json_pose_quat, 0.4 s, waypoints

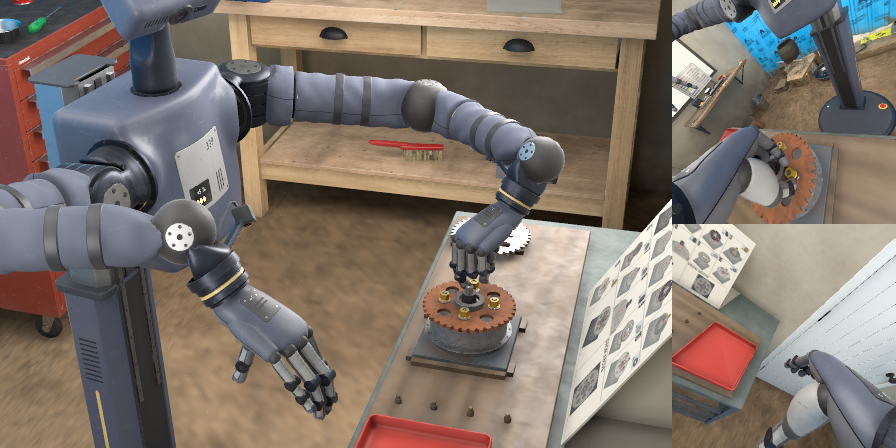R 468 -397 1105, 0 0 -100, 100 0 0, 96, tips 15 -12 123, 21 106 124, 4 106 125, -13 107 122, -28 104 102. L 542 118 973, 0 -1 -100, 65 76 0, 10, tips 15 -29 125, 15 -64 126, 7 -44 74, -10 -40 66, -21 -39 59. Base. Camera 939 -1207 1826, -38 79 -48, 91 42 -4
{"right": {"position": [0.468, -0.397, 1.105], "rotation": [0.001, -0.707, -0.707, 0.000], "gripper": 0.096, "thumb": [0.015, -0.012, 0.123], "index": [0.021, 0.106, 0.124], "middle": [0.004, 0.106, 0.125], "ring": [-0.013, 0.107, 0.122], "little": [-0.028, 0.104, 0.102]}, "left": {"position": [0.542, 0.118, 0.973], "rotation": [0.001, 0.348, 0.938, -0.002], "gripper": 0.010, "thumb": [0.015, -0.029, 0.125], "index": [0.015, -0.064, 0.126], "middle": [0.007, -0.044, 0.074], "ring": [-0.010, -0.040, 0.066], "little": [-0.021, -0.039, 0.059]}, "base": [0.000, 0.000, 0.000]}

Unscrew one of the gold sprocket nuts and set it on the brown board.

{"right": {"position": [0.468, -0.396, 1.106]}, "left": {"position": [0.542, 0.119, 0.972], "rotation": [-0.001, 0.355, 0.935, 0.001], "gripper": 0.004, "thumb": [0.015, -0.036, 0.125], "index": [0.015, -0.059, 0.125], "middle": [0.007, -0.044, 0.075], "ring": [-0.010, -0.040, 0.065], "little": [-0.021, -0.039, 0.058]}}
